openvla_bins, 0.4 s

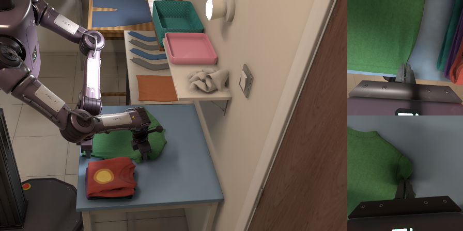R -131 183 1638, 7 71 70, 41 62 -66, 3. L -379 175 1616, -10 75 66, 13 66 -74, 4. Base. Camera 1203, 9 -77 -63

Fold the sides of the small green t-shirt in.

128 126 126 128 128 129 8 128 127 127 127 128 128 8 128 128 128
